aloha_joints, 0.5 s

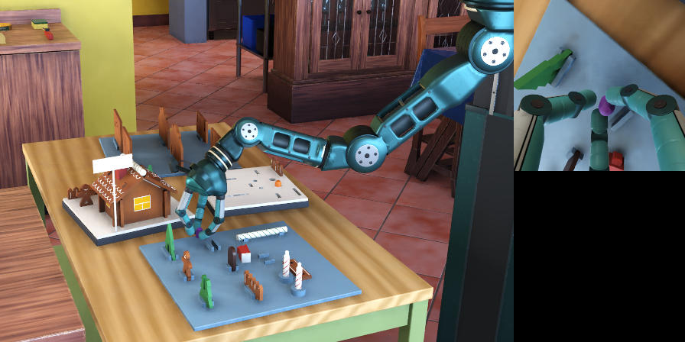R joints 40 41 65 26 -58 149, 594 -354 51, 23 -6 -97, -95 21 -24, 14, tips 0 -13 150, 14 8 152, -15 8 153. Torso joints 602. Base. Camera 1558 825 783, -65 -67 -36, -72 69 2
[0.692, 0.715, 1.132, 0.446, -1.010, 2.593, 0.10, 0.000, -0.013, 0.150, 0.014, 0.008, 0.152, -0.015, 0.008, 0.153, 0.602, 0.000, 0.000, 0.000]

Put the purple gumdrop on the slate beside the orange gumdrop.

[0.907, 0.763, 1.220, 0.569, -1.322, 2.464, 0.00, 0.000, -0.013, 0.150, 0.007, 0.005, 0.149, -0.007, 0.004, 0.149, 0.602, 0.000, 0.000, 0.000]
